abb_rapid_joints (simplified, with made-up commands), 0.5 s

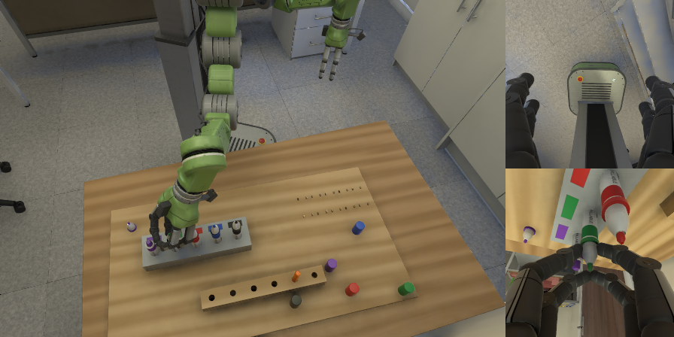R joints 76 11 32 85 105 134 79, 104 -725 126, -32 -41 -85, 80 -60 -1, 12, tips 18 -13 146, 18 15 146, -18 6 143, -18 -6 143. L joints -24 -41 90 66 114 154 -131, 384 61 79, 0 0 -100, 0 -100 0, 126, tips 18 74 147, 18 -74 147, -18 -74 147, -18 74 147. Torso joints 657. Base. Camera 354 -933 831, -13 53 -84, 96 26 2
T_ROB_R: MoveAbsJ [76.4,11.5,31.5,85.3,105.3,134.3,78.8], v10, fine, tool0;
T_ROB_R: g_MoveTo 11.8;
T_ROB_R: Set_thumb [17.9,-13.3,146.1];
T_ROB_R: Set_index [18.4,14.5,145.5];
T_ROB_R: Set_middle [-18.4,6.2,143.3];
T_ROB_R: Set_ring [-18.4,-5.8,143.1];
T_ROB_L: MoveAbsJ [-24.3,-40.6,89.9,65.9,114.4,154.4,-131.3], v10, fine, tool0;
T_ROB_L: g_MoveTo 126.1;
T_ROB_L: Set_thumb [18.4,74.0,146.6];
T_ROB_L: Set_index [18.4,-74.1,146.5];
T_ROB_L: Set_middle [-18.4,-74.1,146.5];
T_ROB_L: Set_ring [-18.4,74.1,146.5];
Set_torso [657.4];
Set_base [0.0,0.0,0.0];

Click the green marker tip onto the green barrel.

T_ROB_R: MoveAbsJ [76.5,11.6,31.0,84.8,105.7,134.1,79.1], v10, fine, tool0;
T_ROB_R: g_MoveTo 0.0;
T_ROB_R: Set_thumb [18.5,-6.3,144.1];
T_ROB_R: Set_index [18.4,4.3,142.1];
T_ROB_R: Set_middle [-18.4,0.9,141.3];
T_ROB_R: Set_ring [-18.4,-0.7,141.1];
T_ROB_L: MoveAbsJ [-24.5,-40.5,90.1,65.6,114.2,154.6,-131.3], v10, fine, tool0;
Set_torso [656.4];
